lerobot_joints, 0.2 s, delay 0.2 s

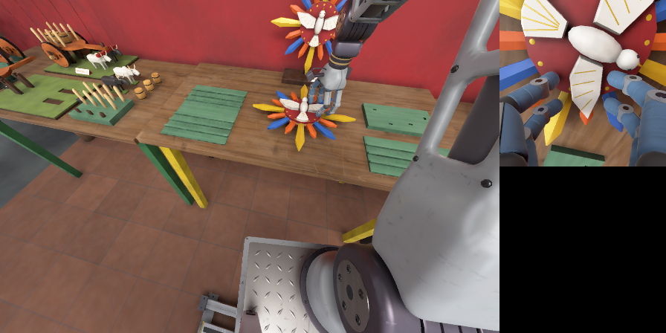R joints 1 28 102 0 47 -18, 865 -10 913, 5 0 -100, 96 29 5, 55, tips 19 -34 147, 18 36 147, -18 35 147, -18 -34 147. Torso joints 339. Base. Camera 306 197 1299, 56 6 -83, 10 -100 0
{"j1.pos": 1.2, "j2.pos": 27.8, "j3.pos": 102.2, "j4.pos": 0.4, "j5.pos": 47.0, "j6.pos": -18.3, "grip.pos": 43, "thumb_x.pos": 19.0, "thumb_y.pos": -34.3, "thumb_z.pos": 146.8, "index_x.pos": 18.4, "index_y.pos": 36.3, "index_z.pos": 146.8, "middle_x.pos": -18.4, "middle_y.pos": 34.6, "middle_z.pos": 146.8, "ring_x.pos": -18.4, "ring_y.pos": -34.0, "ring_z.pos": 146.9, "t1.pos": 338.9, "forward.pos": 0.0, "left.pos": 0.0, "turn_left.pos": 0.0}

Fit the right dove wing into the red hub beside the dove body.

{"j1.pos": 1.2, "j2.pos": 27.3, "j3.pos": 101.8, "j4.pos": 0.4, "j5.pos": 47.9, "j6.pos": -18.3, "grip.pos": 41, "thumb_x.pos": 18.0, "thumb_y.pos": -34.1, "thumb_z.pos": 146.8, "index_x.pos": 18.4, "index_y.pos": 34.9, "index_z.pos": 147.0, "middle_x.pos": -18.4, "middle_y.pos": 35.0, "middle_z.pos": 146.6, "ring_x.pos": -18.4, "ring_y.pos": -34.4, "ring_z.pos": 147.0, "t1.pos": 338.9, "forward.pos": -0.1, "left.pos": 0.0, "turn_left.pos": 0.0}
